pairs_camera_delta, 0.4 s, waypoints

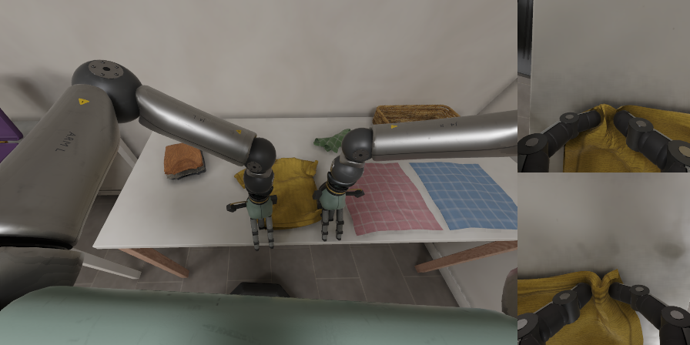R 224 139 643, 0 64 77, 10 77 -64, 15, tips 0 -20 143, 23 95 135, 0 12 142, -23 94 137. L 2 161 628, 1 64 77, -16 -76 63, 11, tips 0 19 142, 23 -95 135, 0 -10 142, -23 -96 135. Base. Camera 612, 0 -61 -79

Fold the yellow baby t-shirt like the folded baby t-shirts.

R: position x=+0 y=+0 z=+0 grip=+1 thumb thumb_x=+0 thumb_y=+1 thumb_z=+1 index index_x=+0 index_y=+0 index_z=+0 middle middle_x=+0 middle_y=+4 middle_z=+3 ring ring_x=+0 ring_y=+2 ring_z=-2 | L: position x=+0 y=+0 z=+0 rotation rx=-0.1 ry=+0.0 rz=+0.0 grip=-2 thumb thumb_x=+0 thumb_y=-3 thumb_z=+1 index index_x=+0 index_y=+8 index_z=+5 middle middle_x=+0 middle_y=-1 middle_z=+3 ring ring_x=+0 ring_y=+7 ring_z=+5 | base forward=+0 left=+0 turn_left=+0.0
